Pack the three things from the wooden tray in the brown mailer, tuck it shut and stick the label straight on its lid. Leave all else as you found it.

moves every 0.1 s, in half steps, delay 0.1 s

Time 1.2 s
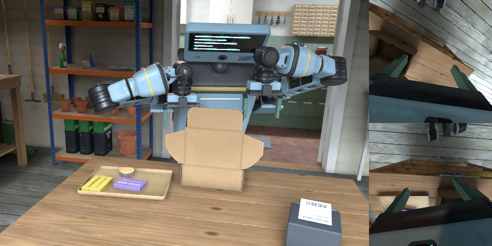C515 R501595573499600500599501511110e430566562 L573578557500600499599500512110e645537583

hold
R500494500 L500494500e500516490
R500478500e504490499 L500478500e494536475
R500462500e506480501 L500462500e487538470
R500454500498500500500e506468501 L500454500498500499500e481526474
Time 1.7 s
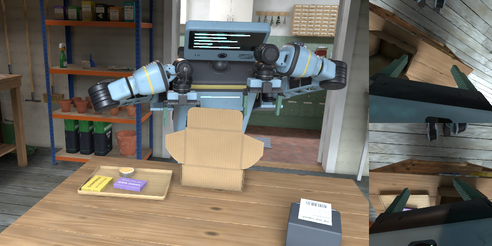C515 R501591573499600500599501511110e430565562 L573574557500600499599500512110e645541581

R500454500e505466503 L500454500e478516478
R500462500500500500500e503470505 L500464500e482510486
R500478500502500500500e499482506 L500480500502500500500e490502494
R500496500 L500498498
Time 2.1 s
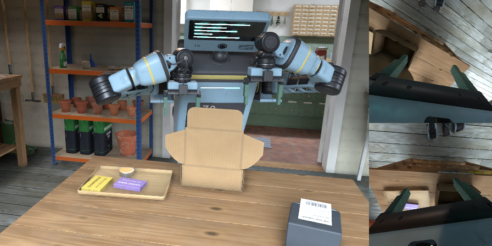C515 R501582573499600499599501511110e431558562 L573565557500600498599500512110e641545576

hold
hold
hold
hold
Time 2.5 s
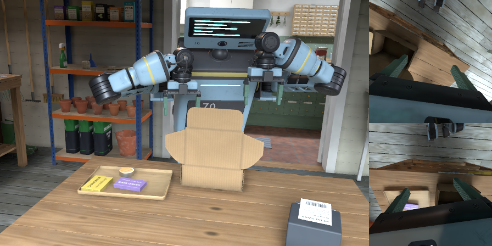C515 R501583573499600500599501512110e431557563 L573566556500600499599500512110e640545576

L474496519510498518500e510492506
L444492540521494538500e519488512
L423478557533486552500e521500511
L411462566541480560500e514520505
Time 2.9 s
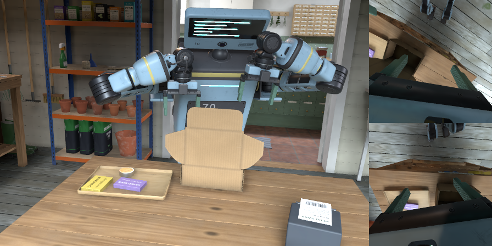C515 R501582573499600500599501512110e431557563 L565564562483598509597516516110e642544577

L411444566548476563500
L419426558551474560500
L431412545555470557500
L438402535558468552500
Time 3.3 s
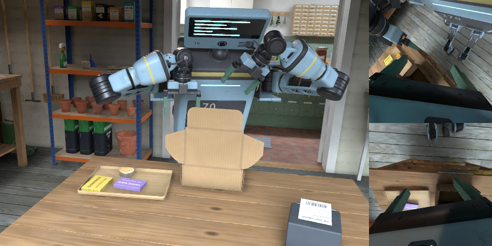C515 R501582573499600500599501512110e431557563 L548551575440573533578545543110e644550577

L451396520559468550500e509530504
L462392503561468547500e514526507
L474390486564466544500
L483392471565464542500
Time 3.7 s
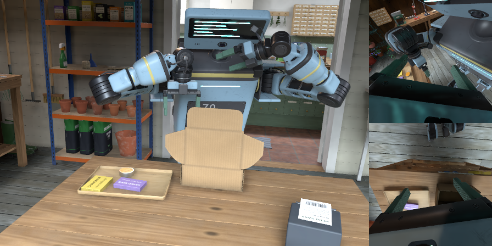C515 R501582573499600500599501511110e431558563 L538529578413530538548540578110e646556578

L494400456565464538500
L503408444566466536500
L515416433568464535500
L525430422567464533500
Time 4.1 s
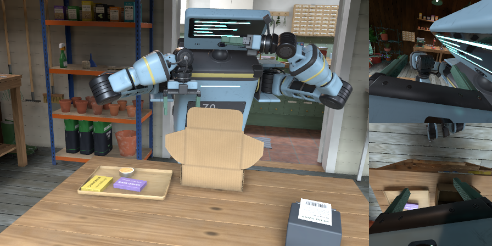C515 R501582573499600500599501511110e431558563 L537508568402491519519504598110e650559580

L535444414567464531500
L542460408569464531500
L548476406569464529500
L554492405568464527500
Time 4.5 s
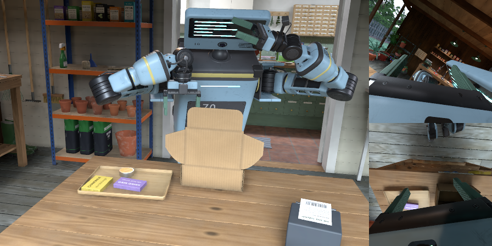C515 R501582573499600500599501512110e431558563 L544498550407469482498456590110e658552587

L562510407570464525500
L569528410571464522500
L573546417571464522500
L575560427571464520500
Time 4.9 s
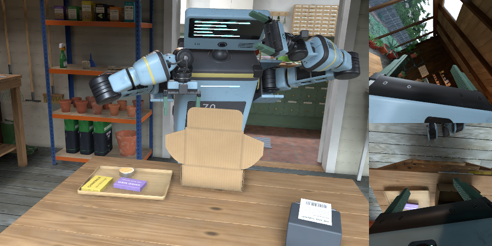C515 R501582573499600500599501512110e431558563 L557501530422473444490416553110e665533600

L574576439572464518500
L573586454569464514500
L563580473560470510500e489446542
L550568486549476507500e497476523
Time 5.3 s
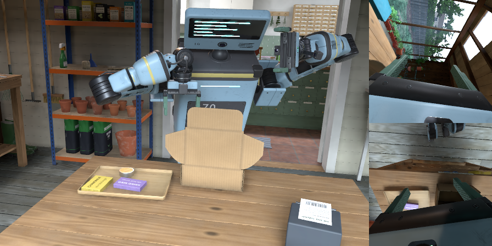C515 R501582573499600500599501512110e431558563 L573517518442501419495400503110e665517612

L543566492543480506500e502496510
L545572500547478505500e508504508
L552586512555474506500e511510510
L555596526561472506500e516520507
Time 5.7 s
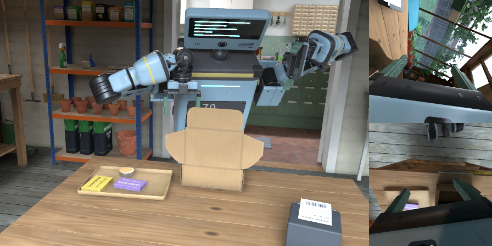C515 R501582573499600500599501512110e431557563 L584532517456527415502405469110e665515616

L562604543565470505500e525540502
L563604559568468502500e528552496
L563602576569470498500e523556493
L560590587569472496500e521556493
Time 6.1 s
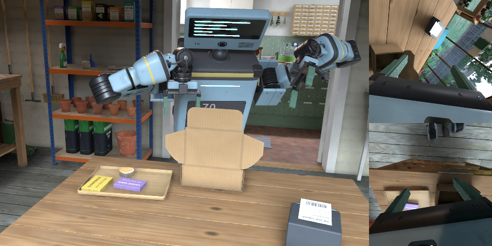C515 R501582573499600500599501512110e431557563 L597554527473565429516430430110e670523617

L558580599568472492500e519554493
L557566610568474490500e515538501
L556554616565476489500
L552538617562480485500
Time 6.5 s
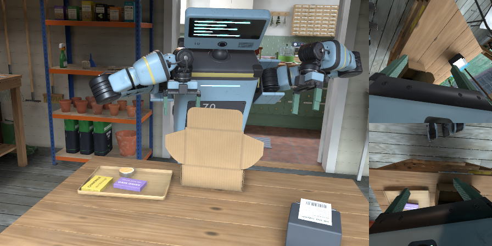C515 R501582573499600500599501512110e431557563 L610570549489593466529470409110e675534616

R500500500 L543524603552484486500
L533512579540488488500
L518504541521494493500
L507500511508498498500
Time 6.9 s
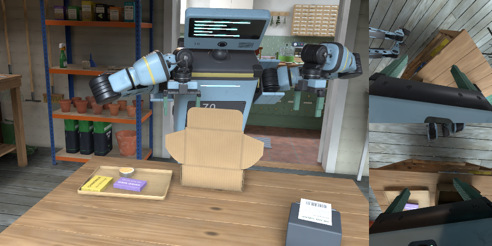C515 R501582573499600500599501512110e431557563 L619575568500600499537499407110e676535620

hold
hold
hold
hold
B500500494
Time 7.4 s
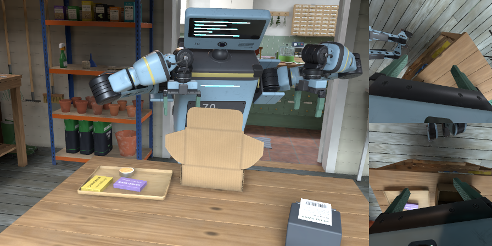C515 R501582573499600500599501511110e431557563 L619575569500600501537501407110e676535620

B499500481
B498500463
L498500500 B498501448
B498501439
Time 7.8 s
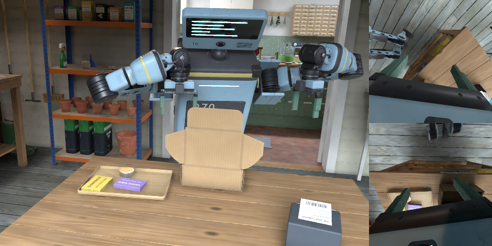C515 R496582575499600500600501506110e426557569 L614575564500600501532501405110e674535612

B497501437
B497500443
B498500455
B499500472
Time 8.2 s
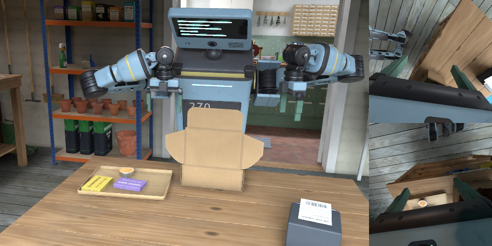C515 R482582585499600500599501488110e412557592 L596575553500600501514501401110e664535589

hold
hold
hold
hold
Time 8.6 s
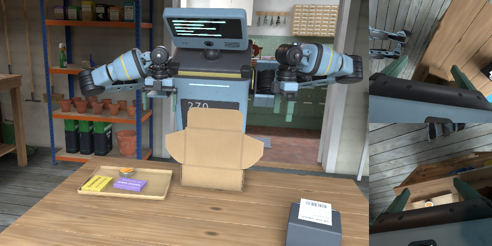C515 R479582588499600500599501483110e409557598 L591575551500600501509501400110e660535583

hold
R489508478500500500469e487490515
R474518453e474482531
R461526431500502500500e470476538
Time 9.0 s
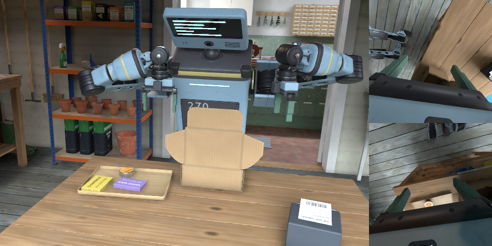C515 R478583586499600500599501483102e408557599 L591575551500600500509500400110e660535583

R454530416e477476532
R452530411498502499500e483484525
R452532409498502499500e494500510
R450532409
